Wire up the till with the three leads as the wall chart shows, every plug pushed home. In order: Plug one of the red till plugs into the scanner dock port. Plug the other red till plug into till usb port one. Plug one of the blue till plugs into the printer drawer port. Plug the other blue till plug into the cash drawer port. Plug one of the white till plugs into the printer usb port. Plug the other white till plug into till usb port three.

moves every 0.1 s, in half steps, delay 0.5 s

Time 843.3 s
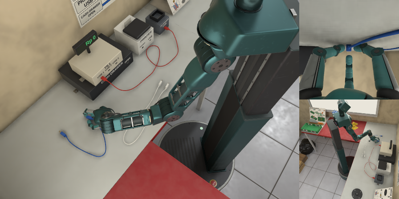C561 R419775383425560528442460429026t500479652i519511652m482511653e516729369

Rt500499500m505497500
hold
Rm505497500
Rt500504498i493496497m505497497
Rt500511495i485491492m513493491
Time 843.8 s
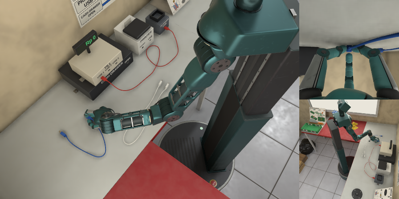C561 R419775382425560528442460429014t500485653i514508653m488507653e516729369

Rt500517491i478487486m520489485
Rt500517491i479487485m521488484
Ri479488486
Rm519489486
Rm518490487
Rm517490488
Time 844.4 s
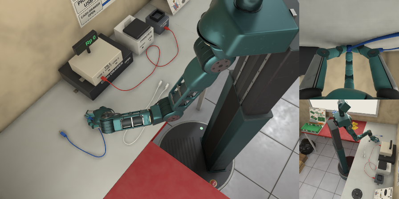C561 R419775382425560528442460429009t500485652i513507653m492505653e516729369

hold
hold
R502500500
R502496500
R500488500i480487486
R502478500t500514493i483488489m512492492
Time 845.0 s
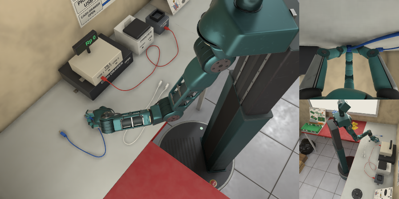C561 R419775383425559528442460429006t500486652i512507652m494503651e516729369

R511462505496500502500t500512494i486490491m506495496
R525452509493500507500i486490491
R552450518483498512500i486489491m506495496
R577452525474498515500t500514493i484488489m508494495
R592456530470498516500t500516491i482486487m510493493
R596458531471498513500t500517490i480485485m512492491
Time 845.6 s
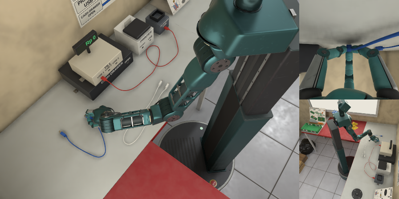C561 R419773382425560528442460429005t500486652i512507652m496502650e517729369

R599462535473500509500i481485485m512492491
R597466541475502507500i481485486m512492492
R592472550477508507500i481484485m511492492
R589478558478514504500i481484485m511492492
R584486567478522504500i481484485m511492492
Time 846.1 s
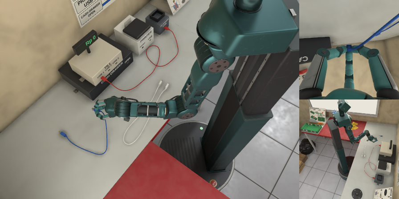C561 R434760387419556517447443437005t500486652i512507652m496502650e535734374

R577492574480526504500t501516492i483485487m509493494
R571498578480530504500t501517490i481483485m511492492
R567500579481532506500t501517490i481483485m511492492
R567502579481532508500t501515492i484485488m507494496
R565500579483534510500t501514493i486486489m504496497
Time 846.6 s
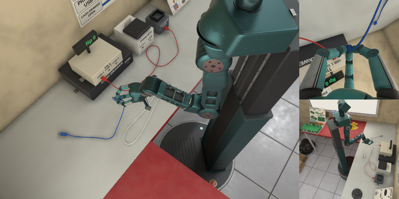C561 R460751399416553508449427455005t500486652i512507652m496502650e558734373

R565502579485534512500t501516492i484484488m507494496
R566504581485532514500t501517491i482483486m509493494
R562506588486530518500t501516491i484484487m506494496
R557510592486526520500t501515492i486485489m504496498
R547518597486518520500t501516491i484484487m506495496
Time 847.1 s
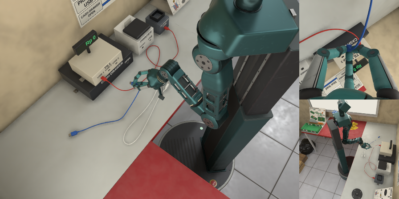C561 R479750419416551520446418483005t500486652i512507652m496502650e560732361

R540524600484512522500t501514492i487485489m502497498
R528528604483504524500t501515492i486485489m503496498
R520532602479498527500t501517491i484483487m505495497
R513532593475494525500t501518490i482482485m508493495
R507530582472494523500t501519489i481481484m508493494
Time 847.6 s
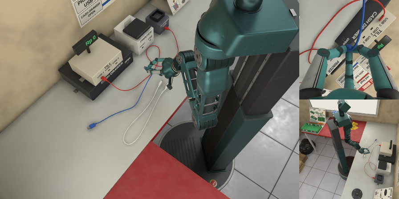C561 R496751441417542536458410509005t500486652i512507652m496502650e550734362

R504526568470494521500t501519489i481481484m508493494
R501524560470496521500t501518490i481481484m508493495
R498522551468496520500t501518490i481481484m507494495
R493522543468496516500t501518490i481481484m507494496
R488520538473498511500t501518490i481481484m507494496
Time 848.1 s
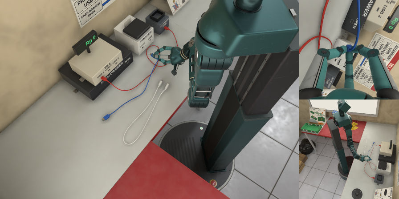C561 R502758467409528531480406526005t500486652i512507652m496502650e547734389

R485518528481498506500t501518490i481481484m506494496
R490512515t501518489i481480483m506494495
R496504504496500498500t501518489i481480483m506494495
Rt501516491i484482486m502496498
R500500498t501513493i488485490m501497499
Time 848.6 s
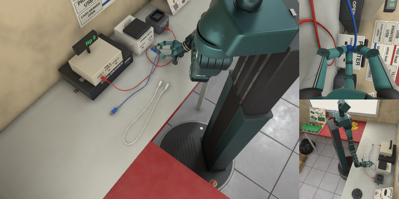C561 R502764483403516520496414551005t500486652i512507652m496502650e551725416

R498502498t501513493i488485490m501497499
R488504497500502500500t501514492i486485489m502497499
R475508495502504502500t501515492i486485489m502497499
R469508493502506502500t501515492i486485489m502497499
R469508493502506500500t501515492i486485489m502497499
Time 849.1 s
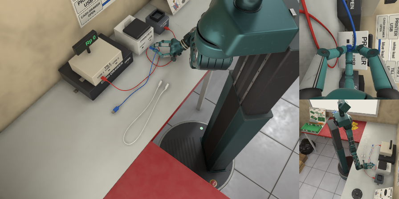C561 R500766487403515518498419558005t500486651i512507652m496502650e551719426

R478504499t500511495i485491491m511494492
R486502502
R494500505
hold
hold
